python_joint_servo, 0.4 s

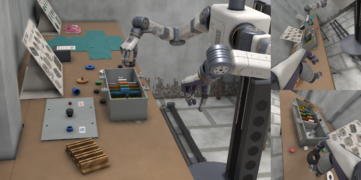R joints 21 56 -13 119 72 -77 -10, 480 -273 109, 1 0 -100, 72 69 1, 48, tips 15 14 124, 24 77 126, 6 78 125, -10 42 57, -22 42 51. L joints 90 97 -80 96 127 -89 -72, 380 480 220, 1 0 -100, -26 96 0, 35, tips 15 -22 125, 24 -71 125, 6 -72 126, -10 -40 66, -21 -39 59. Torso joints 655. Base. Camera 792 1525 752, -17 -90 -40, -98 18 3
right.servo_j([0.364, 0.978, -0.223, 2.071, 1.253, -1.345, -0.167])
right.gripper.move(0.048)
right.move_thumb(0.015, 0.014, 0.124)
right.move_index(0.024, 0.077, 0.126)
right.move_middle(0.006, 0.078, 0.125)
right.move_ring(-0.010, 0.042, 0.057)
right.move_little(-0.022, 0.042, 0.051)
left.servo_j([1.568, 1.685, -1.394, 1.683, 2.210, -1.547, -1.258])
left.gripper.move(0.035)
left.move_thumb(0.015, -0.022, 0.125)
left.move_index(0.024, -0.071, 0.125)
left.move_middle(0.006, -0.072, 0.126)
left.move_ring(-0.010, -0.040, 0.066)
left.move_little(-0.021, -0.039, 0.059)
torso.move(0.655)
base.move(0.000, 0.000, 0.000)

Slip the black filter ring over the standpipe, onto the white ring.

right.servo_j([0.680, 0.790, -0.401, 2.032, 1.164, -1.527, -0.011])
right.gripper.move(0.034)
right.move_thumb(0.015, 0.032, 0.121)
right.move_index(0.023, 0.068, 0.124)
right.move_middle(0.006, 0.068, 0.123)
right.move_ring(-0.011, 0.042, 0.057)
left.servo_j([1.567, 1.686, -1.395, 1.683, 2.210, -1.545, -1.260])
left.move_thumb(0.015, -0.021, 0.125)
left.move_index(0.024, -0.072, 0.126)
